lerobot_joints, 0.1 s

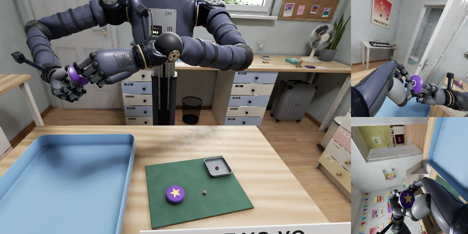R joints 48 66 -71 104 -133 -20 -20, 575 -191 335, 25 83 50, 82 8 -56, 48, tips 16 18 124, 23 82 128, 7 80 124, -10 43 56, -22 42 51. L joints 66 14 -65 80 87 -31 37, 588 -166 347, -25 -83 -50, -89 40 -21, 1, tips 17 -34 107, 18 -56 109, 6 -45 62, -10 -43 56, -22 -42 51. Torso joints 772. Base. Camera 1038 56 504, -85 2 -52, 0 100 4
{"right_j1.pos": 48.2, "right_j2.pos": 66.5, "right_j3.pos": -71.5, "right_j4.pos": 104.2, "right_j5.pos": -133.4, "right_j6.pos": -20.3, "right_j7.pos": -19.9, "right_grip.pos": 50, "right_thumb_x.pos": 16.1, "right_thumb_y.pos": 18.0, "right_thumb_z.pos": 123.6, "right_index_x.pos": 22.9, "right_index_y.pos": 82.5, "right_index_z.pos": 127.8, "right_middle_x.pos": 6.7, "right_middle_y.pos": 80.0, "right_middle_z.pos": 124.5, "right_ring_x.pos": -9.8, "right_ring_y.pos": 43.1, "right_ring_z.pos": 55.9, "right_little_x.pos": -21.9, "right_little_y.pos": 42.2, "right_little_z.pos": 50.8, "left_j1.pos": 66.3, "left_j2.pos": 14.4, "left_j3.pos": -65.1, "left_j4.pos": 79.7, "left_j5.pos": 87.2, "left_j6.pos": -30.9, "left_j7.pos": 36.8, "left_grip.pos": 2, "left_thumb_x.pos": 17.1, "left_thumb_y.pos": -34.0, "left_thumb_z.pos": 106.6, "left_index_x.pos": 18.5, "left_index_y.pos": -55.8, "left_index_z.pos": 108.7, "left_middle_x.pos": 6.4, "left_middle_y.pos": -45.2, "left_middle_z.pos": 62.4, "left_ring_x.pos": -10.1, "left_ring_y.pos": -43.3, "left_ring_z.pos": 55.5, "left_little_x.pos": -21.9, "left_little_y.pos": -41.6, "left_little_z.pos": 50.6, "t1.pos": 772.3, "forward.pos": 0.0, "left.pos": 0.0, "turn_left.pos": 0.0}

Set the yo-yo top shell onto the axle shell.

{"right_j1.pos": 48.2, "right_j2.pos": 66.5, "right_j3.pos": -71.5, "right_j4.pos": 104.1, "right_j5.pos": -133.5, "right_j6.pos": -20.4, "right_j7.pos": -19.8, "right_grip.pos": 35, "right_thumb_x.pos": 16.2, "right_thumb_y.pos": 51.1, "right_thumb_z.pos": 113.5, "right_index_x.pos": 23.4, "right_index_y.pos": 78.1, "right_index_z.pos": 127.8, "right_middle_x.pos": 5.9, "right_middle_y.pos": 53.5, "right_middle_z.pos": 114.6, "right_ring_x.pos": -9.9, "right_ring_y.pos": 43.3, "right_ring_z.pos": 55.9, "right_little_x.pos": -21.6, "right_little_y.pos": 42.2, "right_little_z.pos": 50.7, "left_j1.pos": 66.1, "left_j2.pos": 13.9, "left_j3.pos": -65.5, "left_j4.pos": 79.6, "left_j5.pos": 86.5, "left_j6.pos": -30.5, "left_j7.pos": 37.3, "left_grip.pos": 0, "left_thumb_x.pos": 18.0, "left_thumb_y.pos": -40.2, "left_thumb_z.pos": 103.6, "left_index_x.pos": 19.9, "left_index_y.pos": -49.4, "left_index_z.pos": 104.9, "left_middle_x.pos": 6.4, "left_middle_y.pos": -45.2, "left_middle_z.pos": 62.4, "left_ring_x.pos": -10.4, "left_ring_y.pos": -42.7, "left_ring_z.pos": 55.6, "left_little_x.pos": -21.4, "left_little_y.pos": -41.2, "left_little_z.pos": 51.4, "t1.pos": 772.3, "forward.pos": 0.1, "left.pos": 0.0, "turn_left.pos": 0.0}
